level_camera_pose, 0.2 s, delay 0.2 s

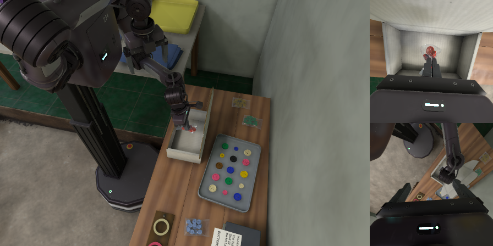R -124 543 633, 0 100 0, 88 0 48, 110. L 8 903 621, 24 97 -5, -22 0 -98, 2. Base. Camera 997, 0 81 58, 100 0 0
R469636408500600500588500548110 L502726405524597495478500402002 B500500500

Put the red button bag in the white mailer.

L504739405524597495478500402000
